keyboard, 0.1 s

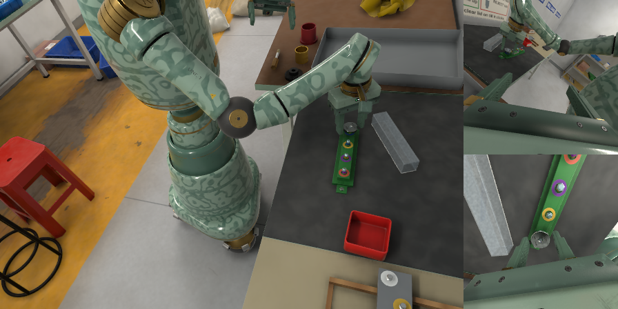R 196 639 623, 0 100 -1, -97 0 -24, 47. L 33 483 933, -3 28 -96, -95 -31 -6, 110. Base. Camera 682, -14 74 66, 98 18 0

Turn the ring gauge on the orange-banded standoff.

R> q11
